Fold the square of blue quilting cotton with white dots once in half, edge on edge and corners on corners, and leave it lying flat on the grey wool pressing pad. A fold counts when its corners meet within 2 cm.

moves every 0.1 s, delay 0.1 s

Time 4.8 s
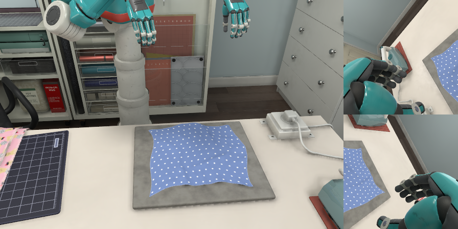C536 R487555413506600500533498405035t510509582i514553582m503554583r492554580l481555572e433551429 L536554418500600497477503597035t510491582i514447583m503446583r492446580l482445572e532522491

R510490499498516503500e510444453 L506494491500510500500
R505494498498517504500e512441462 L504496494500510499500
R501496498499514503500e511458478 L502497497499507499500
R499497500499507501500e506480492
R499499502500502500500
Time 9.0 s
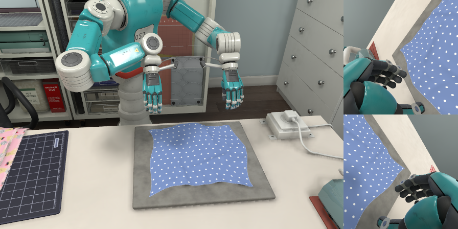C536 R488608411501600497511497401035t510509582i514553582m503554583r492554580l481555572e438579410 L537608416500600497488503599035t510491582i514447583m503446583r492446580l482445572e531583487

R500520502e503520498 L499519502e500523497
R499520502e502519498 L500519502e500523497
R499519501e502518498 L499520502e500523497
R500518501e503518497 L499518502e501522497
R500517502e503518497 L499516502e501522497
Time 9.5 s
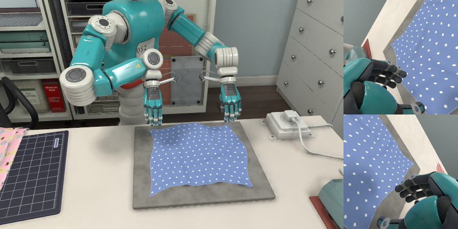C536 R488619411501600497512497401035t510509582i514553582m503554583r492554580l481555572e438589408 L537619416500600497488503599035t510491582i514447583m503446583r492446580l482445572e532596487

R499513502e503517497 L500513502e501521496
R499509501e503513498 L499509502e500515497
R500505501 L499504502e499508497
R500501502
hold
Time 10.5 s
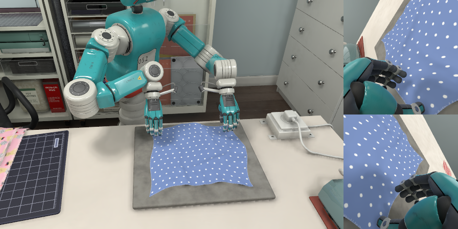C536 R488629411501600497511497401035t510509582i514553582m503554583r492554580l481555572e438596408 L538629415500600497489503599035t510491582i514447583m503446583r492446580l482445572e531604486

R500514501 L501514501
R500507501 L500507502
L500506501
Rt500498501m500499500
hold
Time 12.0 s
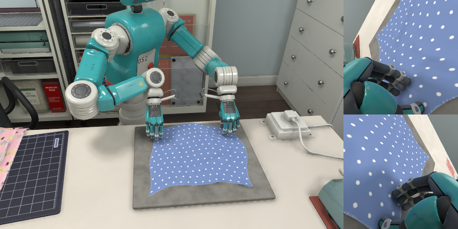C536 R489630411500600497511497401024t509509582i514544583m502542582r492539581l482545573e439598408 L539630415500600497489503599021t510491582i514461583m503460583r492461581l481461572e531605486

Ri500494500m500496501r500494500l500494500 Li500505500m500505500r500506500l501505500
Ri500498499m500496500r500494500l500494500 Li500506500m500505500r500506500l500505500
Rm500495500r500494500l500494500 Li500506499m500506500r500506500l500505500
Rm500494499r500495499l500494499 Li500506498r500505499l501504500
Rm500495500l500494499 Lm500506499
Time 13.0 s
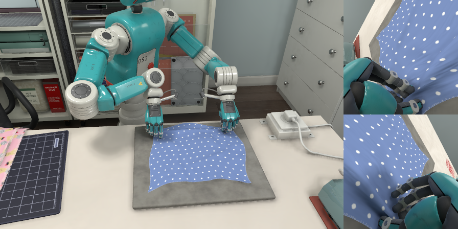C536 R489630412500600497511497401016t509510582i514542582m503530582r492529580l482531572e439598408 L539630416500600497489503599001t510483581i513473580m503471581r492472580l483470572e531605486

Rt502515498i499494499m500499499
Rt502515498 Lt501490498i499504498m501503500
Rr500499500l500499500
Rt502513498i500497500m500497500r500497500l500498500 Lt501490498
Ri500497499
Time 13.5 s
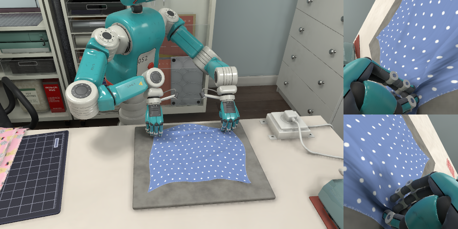C536 R489630412500600497511497401003t509519581i513535582m502528582r491530580l482531572e439598409 L539630416500600497489503599000t510482581i514473580m504473581r492472580l483470572e531605486

Rt501510498i500497499m501497499 Li498503498
Ri500497499
hold
Rt501509498
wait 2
R499497499m499497499 L499496500
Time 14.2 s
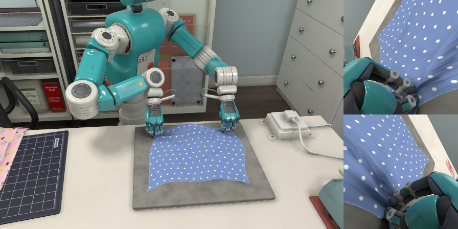C536 R489630412500600497511497401000t510520581i513532580m504528582r492529580l482530572e439598409 L539630416500600497489503599000t510482581i515473580m504473581r492472580l483470572e531605486

R499489499501500500500 L499489500
R497477501507500501500e499485496 L497476502
R496469504512500501500t500507498i500498500e496477494 L495468506t500491498
R497477504509500501500e498483496 L496477506499500500500
R499491502504500500500
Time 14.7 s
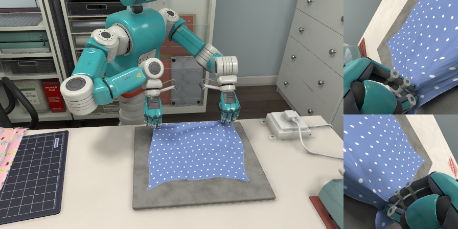C536 R488620412499600509511510401000t511524581i513533582m502528582r492529580l482530572e438591407 L538620416500600496489504599000t511480581i515472581m504473582r492472580l483470572e533601486

R500498501501500500500t500507498i500497499 Lt500491497
hold
Ri500496499
hold
R499500503
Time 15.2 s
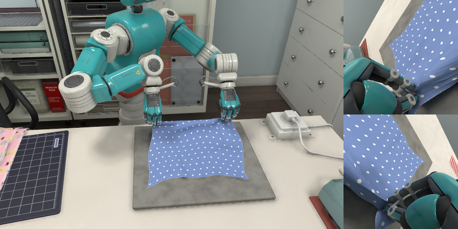C536 R488620412499599510511511401000t511524581i514533582m502528583r492529580l482530572e438590407 L538620416500600496489504599000t511480581i515472581m504473582r492472580l483470572e533601486

Rt500507497 L500500501
hold
R500499502
hold
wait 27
R498486502504500501500e500490498 L498486503
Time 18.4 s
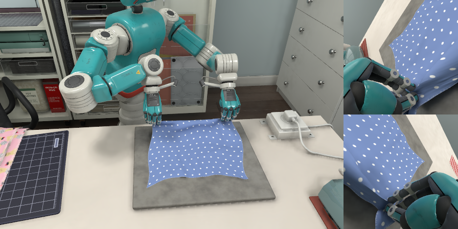C536 R488620412499599510511511401000t511524581i514533582m502528582r492529580l482530572e438590407 L538620416500600496489504599000t511480581i515472581m504473582r492472580l483470572e533601486

R497472502508500501500e498479497 L497472504
R497462502513500501500e498473498 L497462504498500499500
R497458503515500502500e500470499 L496457505496500499500
R497454503511500501500e501470500 L496454505495500500500e501489497
R496452504e503471502 L496453505495500500500e502478495
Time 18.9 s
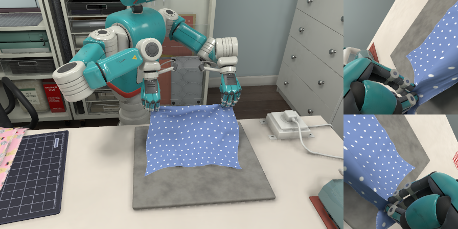C536 R486603413497596529510529405000t511524581i514533582m502528582r492529580l482530572e437576406 L536603417501600493489507599000t511480581i515472581m504473582r492472580l483470572e534594484

R496452504e503467505 L496453505495500499500
R497455505e503466507 L497454505495500499500
R497460504e501469509 L497461504496500500500
R498466503e500472510 L498467504496500500500
R498475503e500480508 L498475504495500499500
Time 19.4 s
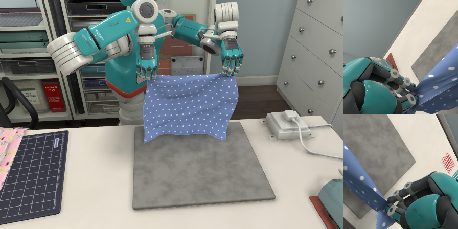C536 R485578415497595531510531406000t511524581i514533582m502528582r492529580l482530572e437560410 L535579418501599484489516598000t511480581i516472581m504473582r492472580l483470572e535581482

R499485501499500500500e500487506 L498485501495500499500
R501500490494500500500e497495503 L500501490495500499500
R502514479489500499500e494502500 L502515479495500500500
R503524472488500498500e493509497 L503524471495500500500
R503529469489499498500 L503530469495500499500e491506491
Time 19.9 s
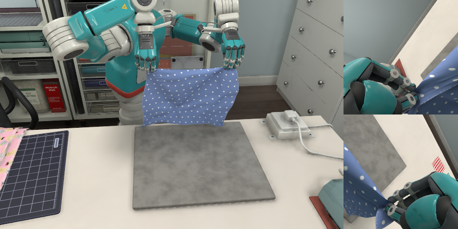C536 R485579408497598521510521403000t511524581i514533582m502528582r492529580l482530572e434558411 L535579412502597476489524596000t511480581i516472581m504473582r492472580l483470572e532582479

R503532470490500499500 L503533470493500499500e494505494
R503533474490500499500 L504534474491500499500e495507496
R503534478492500499500 L503534478490500499500e494510496
R502534481494500499500 L501534482490500499500e493512495
R501533486495500499500 L501533487492500499500e493510495
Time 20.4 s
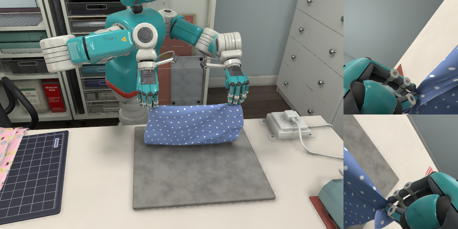C536 R487599392500600504511504401000t511524581i514533582m502528582r492529580l482530572e431567409 L537599395504592461490539591000t511480581i516472581m504473582r492472580l483470572e530587477

R500529491495500500500 L500529492494500499500e494508496
R500517496 L500517498
R500506500
L498499503
hold
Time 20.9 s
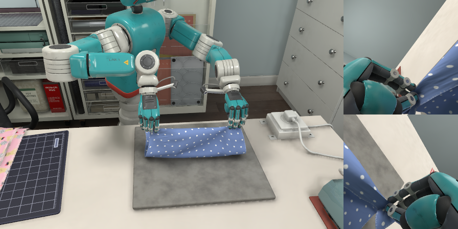C536 R487607389500600500511500401000t511524581i514533582m502528582r492529580l482530572e431570408 L538607392505590456491544589000t511480581i516472581m504473582r492472580l483470572e528589477

hold
hold
hold
L498498504
hold
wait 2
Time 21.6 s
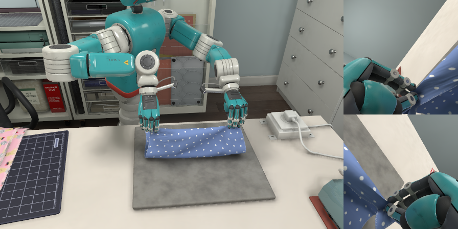C536 R487607389500600500511500401000t511524581i514533582m502528582r492529580l482530572e431570408 L537607392505590456491544589000t511480581i516472581m504473582r492472580l483470572e529589477

hold
R498506512499501500500 L497506510506501501500
R497514524499503500500 L496514519513503501500e507497505
R495521534499504500500 L495520527516504501500e512497510
R494525539499504500500 L494524531517504501500e511503512
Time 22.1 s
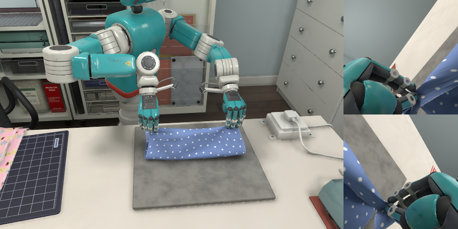C536 R486613397500600499507499400000t511524581i514533582m502528582r492529580l482530572e432571408 L536613399502595470494530595000t511480581i516472581m504473582r492472580l483470572e532588480

R494526540499504499500 L493526530517504501500
R495526535499504499500 L493526527516504501500
R497523520499503500500 L496523516513503501500
R499519507500502500500 L499519505509502501500
R499514499 L499514499505501500500
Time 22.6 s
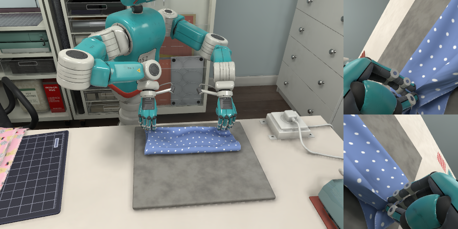C536 R484625410500600497502497400000t511524581i514533582m502528582r492529580l482530572e440575406 L534625409500600494499506600000t511480581i516472581m504473582r492472580l483470572e533592482

R500510496500501500500 L500510498
R500505498 L500505499
R500501500
hold
Rt500507498
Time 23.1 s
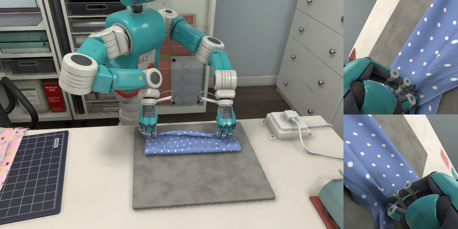C536 R484629409500600497501497400000t511525581i514533582m502528582r492529580l482530572e440576406 L535629408500600497499503600000t511480581i516472581m504473582r492472580l483470572e531592480

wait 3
L499499502
hold
hold
L500499502
hold
R499501502497500500500t500505498i499498499m500500499r500502501l499502501 L499501502498500500500t500493498i498502499m499500500r499497501l499498501
R499504502493500500500t499495501i500509501m499512502r498513503l497511502 L498504503494500500500t499502500i500492502m499489502r497486502l496488502
R498505502494500500500t499483501i500520501m500525501r498524502l499520502 L498504504493500500500t499512501i500477503m499472503r499477502l498477501
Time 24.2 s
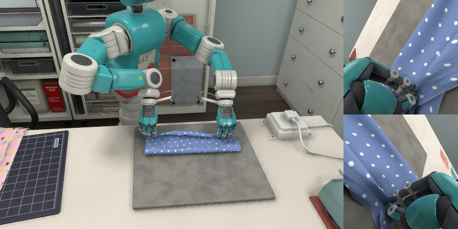C536 R484630409500600493501493400000t511525581i514535583m502531583r491532581l480534573e442577406 L534630407500600493499507600000t510479581i515470581m503471582r490467581l481466574e532594481

R498502501t499479501i500523500m501527501r500525499l501522500 L499502503497500500500t499517501i501474502m500472501r501475499l501476499
R498502500501500500500t499477500m501521499r501514498l502517498 L499502501501500500500t500518501i500479500m500477499r502486499l502483498
R498502500502500500500t499477500m501512498r502508498 L499502501502500500500t500519500i498490499m500491498r502491498
R498502501502500500500t498477500m500504499l501505499 L499502502502500500500t500519499i498496499r501496499l501496499
Rt498478499m500501500 L499502503502500500500t501519499
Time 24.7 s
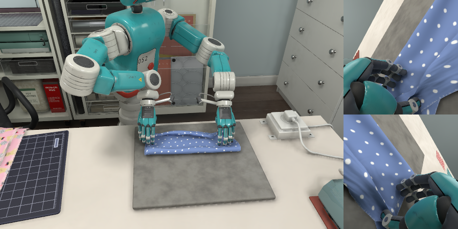C536 R483630408501600493501493400037t512512581i514558583m503559582r492557580l481558572e440577406 L534630407500600492499508600038t510490581i514443583m503442582r492442580l482442572e531594481

R498502502501500501500t497478498 Lt501518499
R498503502502500501500t497479497 L499502503501500500500
Rm500499500 L499502503501500500500
Rt499502501i500497500r500495500l500495500 L499502502501500500500t500497500i500502500m500501500r500506500l500506500
R499499501t500517502i500494500m500497500l500495500 L499499502t500486501i500505500m500503500
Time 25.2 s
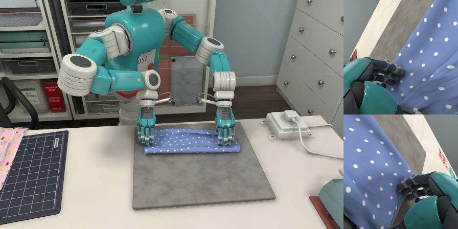C536 R483630408500600495501495400055t510493580i514557583m503558582r492557580l482557573e440577406 L534630407500600495499505600051t510503581i514443583m503442582r492443580l482443572e531593480

R499495501t501520502i500494500l500497499 L499495503t500483501i500506500
R500487500t500518501 L499487504t500485500m500503500r500502500
R500476498t500499499i500505500m500502500r500505500l499504499 L499476506t500493499i500504500m500503500r500504500l500503500
R499466496500500500500l500505500 L499466511t500508500i500494500m500497500r500494500l500495500
R499459494t500493500l500504500 L499459515
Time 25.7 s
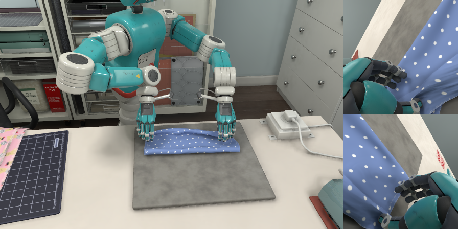C536 R483623407500600495501495400037t510509582i514555583m503557582r492556580l482556572e436574407 L534623408500600495499505600029t510486582i514449583m503446582r492449580l482448572e534590482

R500459492 L499459517m500497500
R500463492l500502499 L499463516e509480509
R500474495 L499474512
R500488499 L499488506
hold
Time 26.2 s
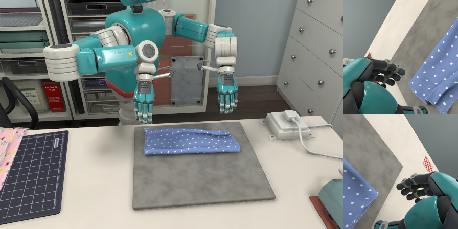C536 R483605403500600495501495400044t510504582i514558583m503558582r492558580l482558572e432569408 L534605415500600495499505600044t510496582i514442583m503442582r492442580l482442572e538582487

R500499501
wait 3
L500500502
hold
hold
L502518498t500496500i500505500m500505500r500505500l500503500
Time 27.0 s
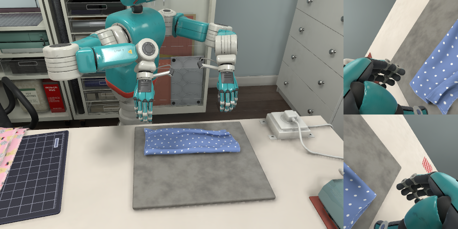C536 R483605403500600495501495400044t510504582i514558583m503558582r492558580l482557572e432569408 L534605415500600495499505600044t510496582i514442583m503442582r492442580l482442572e538582487

L504537494l500505500
L504546492501500500500i500505500m500505500r500505500l500505500
L503544493t499496500i500503500m500503500r500503500
L502534497t499499500i500501500m500500501r500502500
L500522500t500494499i500503500m500501500
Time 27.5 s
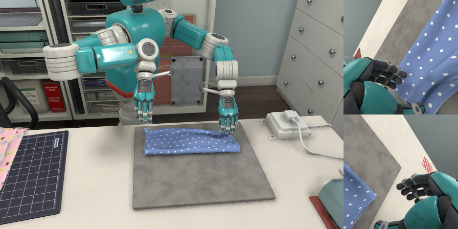C536 R483605403500600495501495400044t510504582i514558583m503558582r492558580l482557572e432569408 L536626411500600496499504600033t510491582i514448583m503448583r492448580l482448572e534592484

L499513502t500500499i500501500
L499508502t500494499i500504499m500503499
L500503502t500501500i500499500m500501500
Li500499500
Lt500501501
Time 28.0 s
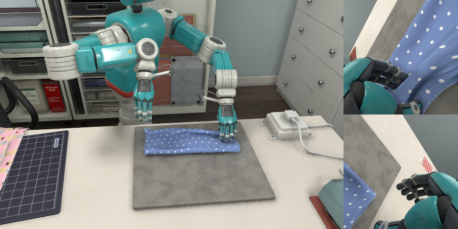C536 R483605403500600495501495400044t510504582i514558583m503558582r492558580l482557572e432569408 L536630411500600496499504600029t510489581i514450583m503450583r492448580l482448572e533594483

L499502502
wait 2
L500502500t500508501i500494500m500494500r500495500l500495500
L500502498500500500500t500515500i500489500m500489500r500489500l500491499
L499503498t500517499i500490500m500490500
L499503499500500500500t500516499
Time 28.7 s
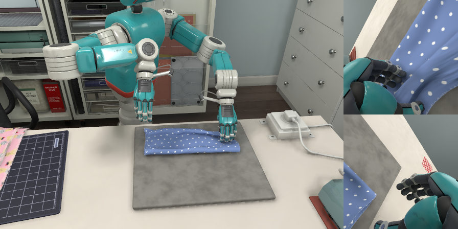C536 R483605403500600495501495400044t510504582i514558583m503558582r492558580l482557572e432569408 L536630410500600497499503600041t510493583i514442583m503442583r492441580l482441572e532593482

L500503500500500500500t500516498l500498499
Ll500498499
Lt500509498i500501500r500504500l500501501
Lt500495501i500504501m500502500r500507500l500505501
Lt500488501i500507501m500504500
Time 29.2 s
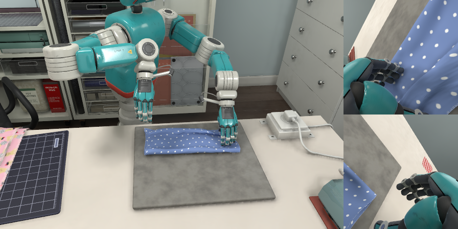C536 R483605403500600495501495400044t510504582i514558583m503558582r492558580l482557572e433569408 L536630409500600498499502600054t510503582i514439583m503438583r492440580l482439571e531593481

Lm500503500
Lt500489501
Lt500489500m500501500r500501500l500501500
Lt500492500i500500499
Lt500494500i500498499m500499500
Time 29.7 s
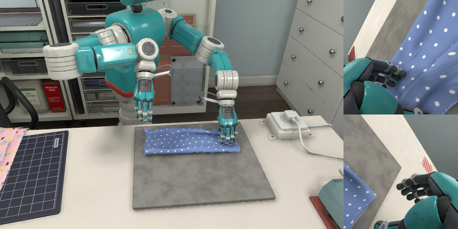C536 R483605403500600495501495400044t510504582i514558583m503558582r492558580l482557572e432569408 L536630409500600498499502600047t510501582i514445583m503442583r492445580l482444572e531593481

L499502501500500500500t500495500i500499499m500501500r500502500l500502500
L499502501501500500500r500503500
Ll500502500
L499502502
Lr500501500l500501500
Lt500496500
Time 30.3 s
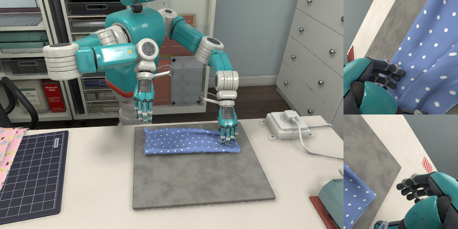C536 R483605403500600495501495400044t510504582i514558583m503558582r492558580l482557572e432569408 L536630409500600499499501600047t510501582i514444582m502443582r492448580l482447572e531593480

hold
L499502499t500498501i500497501m500498501r500497501l500498500
L499502496t500503501i500492501m500493501r500490501l500493499
L499502496t500506500i500489501m500487501r500485500l500487497e493496491
L499503497t500505499i500486498m500487500r500487499e494496493
Lt501504499i501486497m500489499r500491499
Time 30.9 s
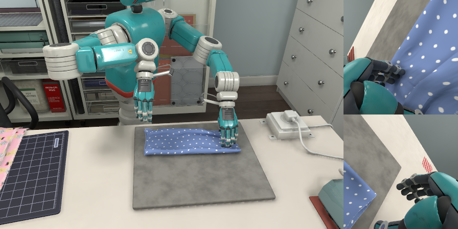C536 R483605403500600495501495400044t510504582i514558583m503558582r492558580l482557572e432569408 L536630407500600498499502600061t510507582i514436583m503437583r492434581l482435569e529591477

Li501491497m500490499l500497498
Li500498499m500490499
Li500502501
Li500501501l500500501
hold
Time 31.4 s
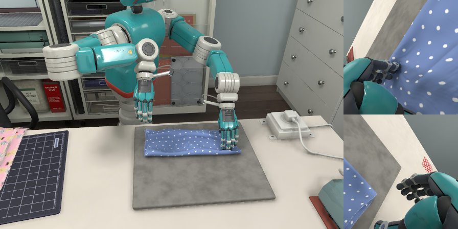C536 R483605403500600495501495400044t510504582i514558583m503558582r492558580l482557572e432569408 L536630406500600499499501600064t510509581i514430582m502426582r492430580l481431568e528591477

Lm501500500l500499500
Lt501499500m501501500l500499499
L499499503m500502501
L499495504i500501500m500503501
L499486505
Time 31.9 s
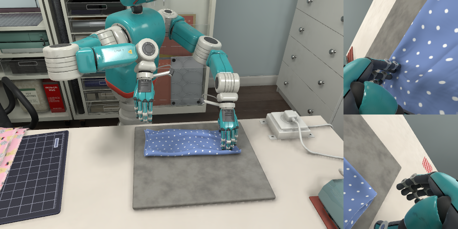C536 R483605403500600495501495400044t510504582i514558583m503558582r492558580l482557572e432569408 L536630406500600499499501600064t510508581i514430582m503427582r492430580l482433569e529591477

L499475507m500503500
L499465511e512481509
L499459517e516475513
L499459520e515476515
L499462520t499500500
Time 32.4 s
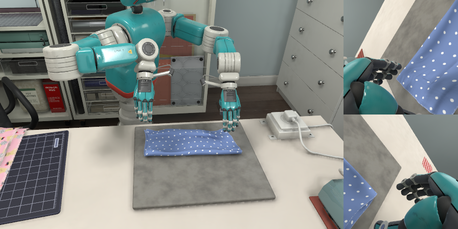C536 R483605403500600495501495400044t510504582i514558583m503558582r492558580l482557572e432569408 L536610413500600499499501600064t511508581i514431582m503430582r492430580l482433568e536581484

L498473515
L499487508
hold
hold
L499500502
